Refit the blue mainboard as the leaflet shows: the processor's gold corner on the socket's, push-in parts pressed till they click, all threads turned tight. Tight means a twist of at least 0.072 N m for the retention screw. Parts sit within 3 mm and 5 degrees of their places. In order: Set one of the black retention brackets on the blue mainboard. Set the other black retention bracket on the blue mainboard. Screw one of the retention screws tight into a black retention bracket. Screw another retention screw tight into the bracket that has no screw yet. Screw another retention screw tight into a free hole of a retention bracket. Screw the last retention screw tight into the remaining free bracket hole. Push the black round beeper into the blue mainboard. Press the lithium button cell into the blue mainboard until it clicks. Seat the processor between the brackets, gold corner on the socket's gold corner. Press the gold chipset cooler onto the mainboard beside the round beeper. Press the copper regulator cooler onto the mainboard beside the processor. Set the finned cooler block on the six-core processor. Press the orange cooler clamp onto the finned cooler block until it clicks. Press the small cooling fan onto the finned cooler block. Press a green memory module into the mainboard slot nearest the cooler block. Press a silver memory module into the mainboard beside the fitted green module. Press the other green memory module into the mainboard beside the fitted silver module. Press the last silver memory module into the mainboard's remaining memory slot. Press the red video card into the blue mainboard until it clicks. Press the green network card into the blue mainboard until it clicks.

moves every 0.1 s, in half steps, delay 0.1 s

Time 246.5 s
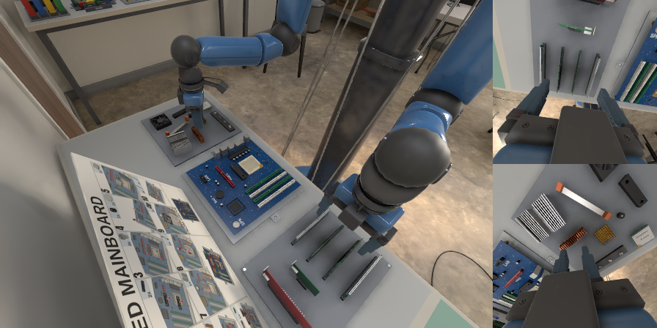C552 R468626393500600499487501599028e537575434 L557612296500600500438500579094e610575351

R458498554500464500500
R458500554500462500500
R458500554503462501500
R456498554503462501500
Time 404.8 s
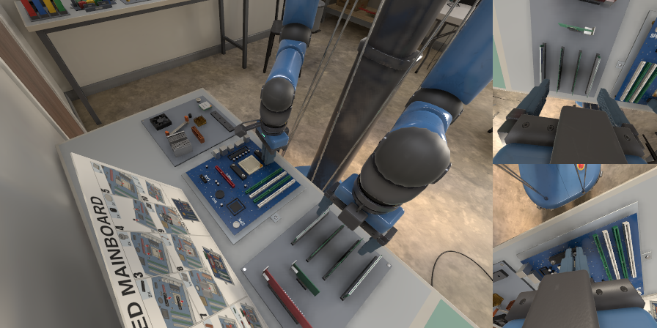C552 R525634360500600500522500402008e546575437 L557612296500600500438500579094e610575351

R500500500500610500500
R500500500500608500500
R500500500500610500500
R500500500500610500500
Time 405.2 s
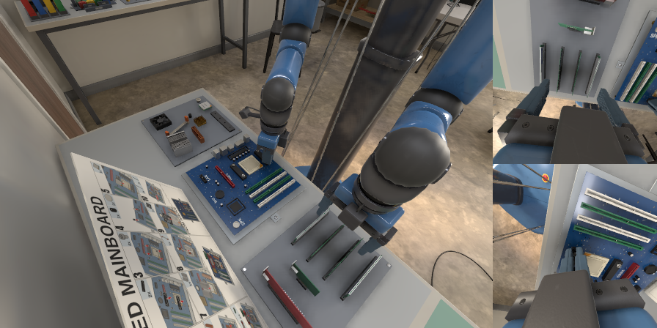C552 R525634360500600500452500412008e546575437 L557611296500600500438500579094e610575351

R500500500500610500500
R500498500500610500500
R500498500500610500500
R500498500500610500500
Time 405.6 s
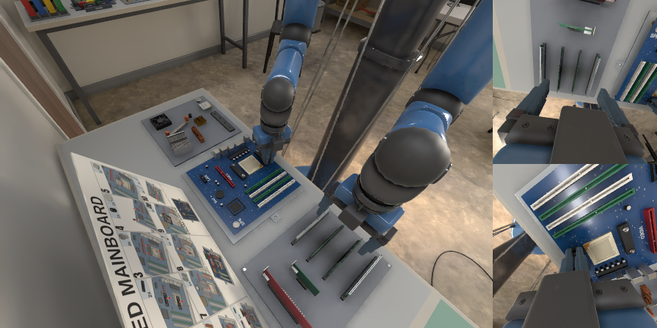C552 R525634360500600500403500477008e546575437 L557612296500600500438500579094e610575351

R500498500500608500500
R500498500500608500500
R500498500500610500500
R500498500500610500500
